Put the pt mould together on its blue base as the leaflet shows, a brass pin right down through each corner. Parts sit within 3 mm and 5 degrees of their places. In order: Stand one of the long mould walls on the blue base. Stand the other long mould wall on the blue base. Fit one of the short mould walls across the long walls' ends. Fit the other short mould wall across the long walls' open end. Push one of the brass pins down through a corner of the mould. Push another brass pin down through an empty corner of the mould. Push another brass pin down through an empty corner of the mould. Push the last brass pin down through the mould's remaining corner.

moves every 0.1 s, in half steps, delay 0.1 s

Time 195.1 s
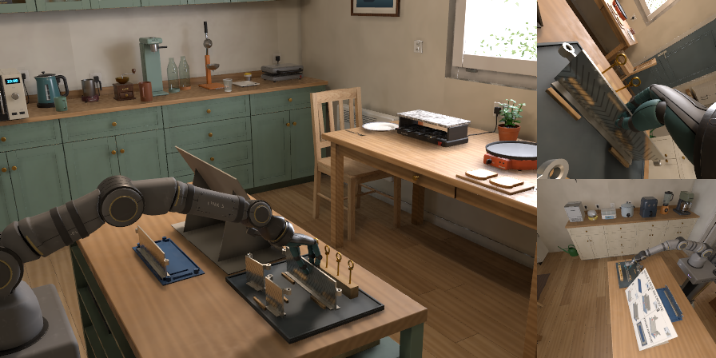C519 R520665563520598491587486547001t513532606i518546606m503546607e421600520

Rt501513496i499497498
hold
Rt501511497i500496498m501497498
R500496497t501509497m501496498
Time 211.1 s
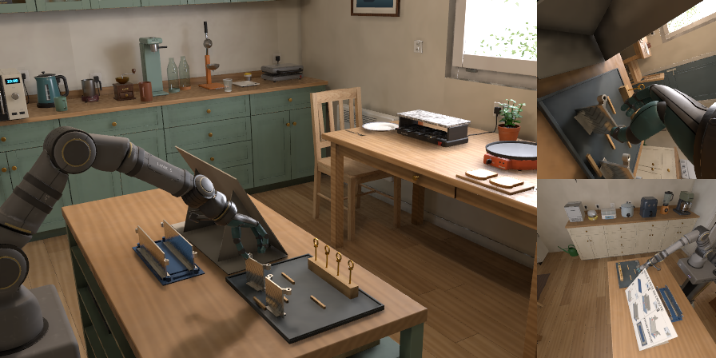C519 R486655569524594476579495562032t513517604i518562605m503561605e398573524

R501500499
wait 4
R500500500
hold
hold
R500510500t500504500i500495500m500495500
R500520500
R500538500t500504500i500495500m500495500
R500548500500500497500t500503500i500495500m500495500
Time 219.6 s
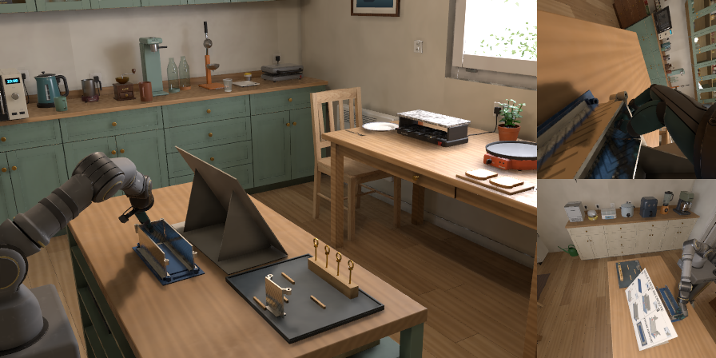C519 R405666640529593523446496584000t513529605i518542605m504542606e407592536

hold
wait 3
Rt500504499i500498499m500498499
Rt501500500i500501500m500499500
Rt500499500m500501500
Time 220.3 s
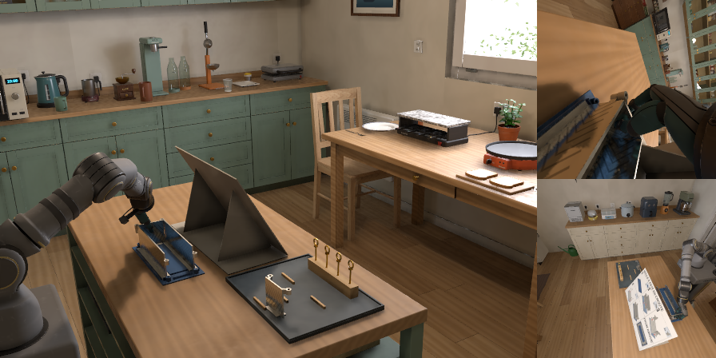C519 R405666639529593524446495584000t513529605i518542605m504542606e407592535

Rt500499500i500503501m500502500
Rt500499500i500505502m500503500
Rt500498500i500505501m500504500
Rt500493499i500512500m500511500
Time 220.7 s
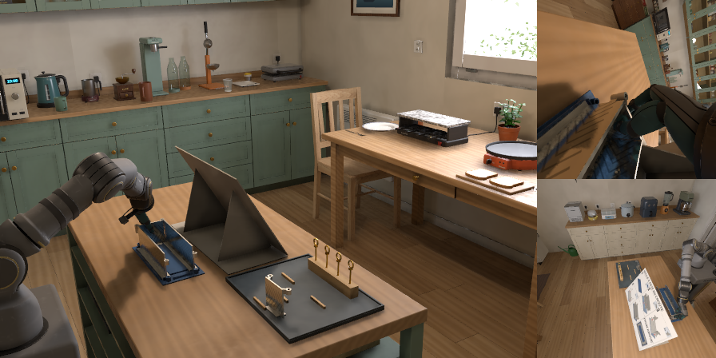C519 R405666639529593524446495584004t513526605i518543606m504543606e407592535

Rt500488499i500515500m500511499
Ri500515499m500514499
Rt500495500m500510500
Rt500500501
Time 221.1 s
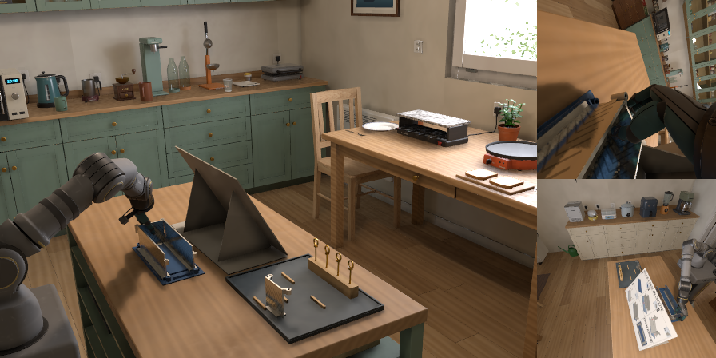C519 R405666639529593524446495584027t513517604i518557606m504555605e407592535

Rt500502500
R501490499
R501476499
R509452490500504500500
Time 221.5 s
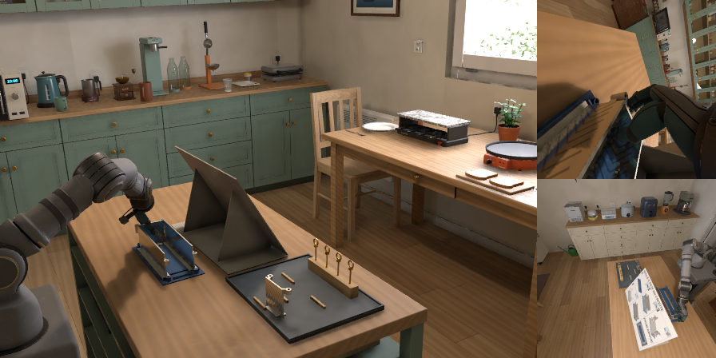C519 R405666639529593524446495584032t513517604i518562605m504561605e407592535

R524430476499512501500
R547424450498522506500
R569434425495534509500
R589452405495542512500
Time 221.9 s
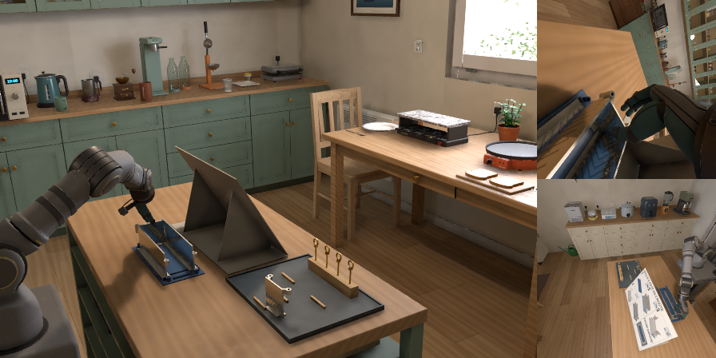C519 R408658637529593522450495586032t513517604i518562605m504561605e407586532

R602470390495550514500
R612484383494552516500
R616494378495556517500
R617498374495556517500
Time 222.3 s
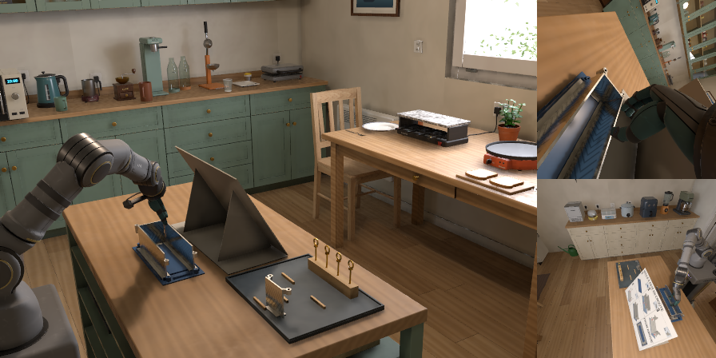C519 R422652621527595513472495596032t513517604i518562605m504561605e406577520

R617500374498556517500
R618500372501556517500
R620500374501556517500
R620500374501558517500
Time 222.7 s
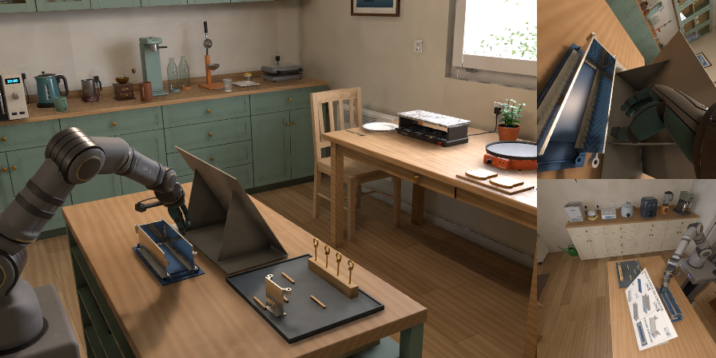C519 R440652602521598505501495600032t513517604i518562605m504561605e406572509

R618500372502558515500
R618502372504556517500
R618502372505556515500
R620502371508556515500
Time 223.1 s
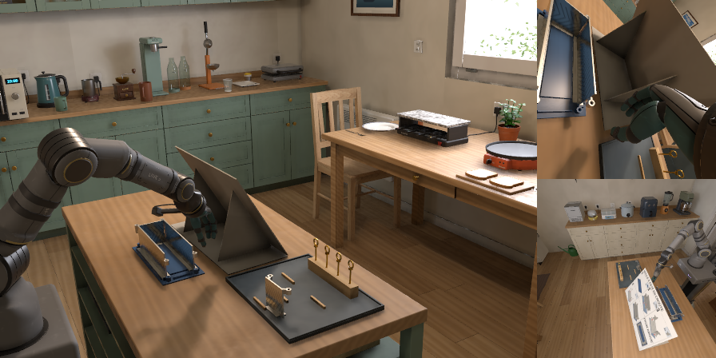C519 R457652583513599501532495595032t513517604i518562605m504561605e406570500

R620500371508558515500
R618500370509558514500e516516455
R617500371511556512500
R616502373511556512500
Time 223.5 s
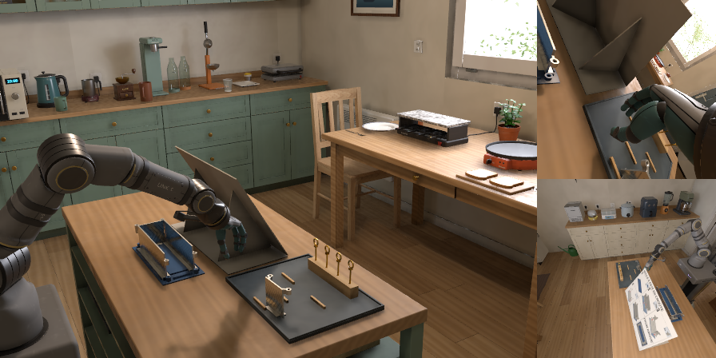C519 R475652564505600503559495581032t513517604i518562605m504561605e407572493

R612504377512554511500
R597506394510546509500
R573514418509536505500
R546514448504522504500
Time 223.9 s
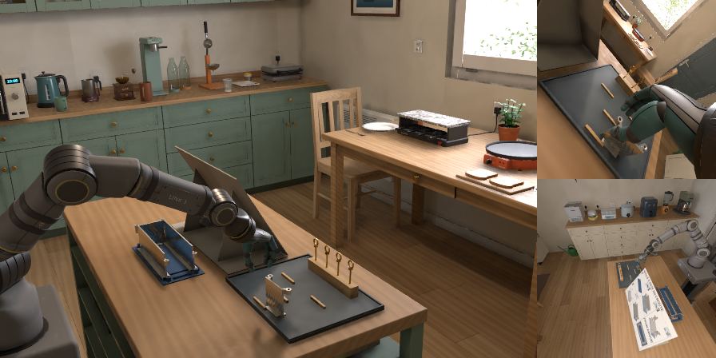C519 R492653545500600508579495561032t513517604i518562605m504561605e411576488

R525512472501512501500
R511506488500506500500
hold
hold
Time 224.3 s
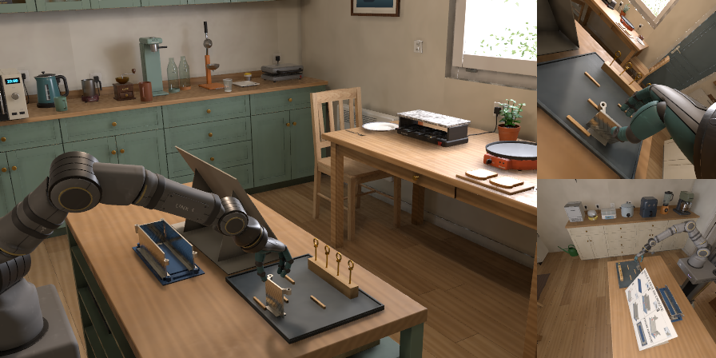C519 R498655539499599510585495553032t513517604i518562605m504561605e413578487

hold
hold
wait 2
R501508501t500502500i500498500m500497500
R501518501t500505500i500496500m500495500
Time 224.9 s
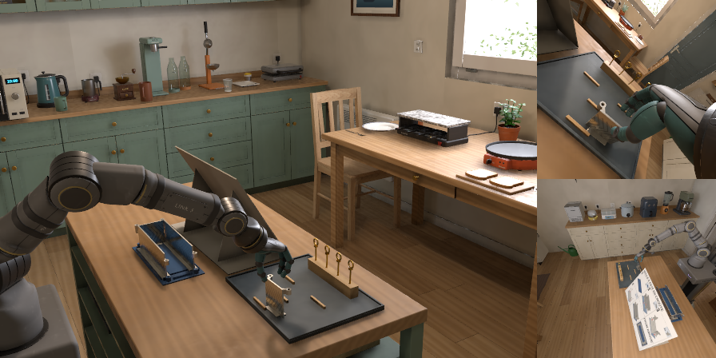C519 R498655539500599510585495552032t513517604i518562605m504561605e413578487

R503536500i500496500m500495500
R503548500t500504500i500496500m500495500
R501550499t500504500i500496500m500495500
R500544500i500496500m500494500
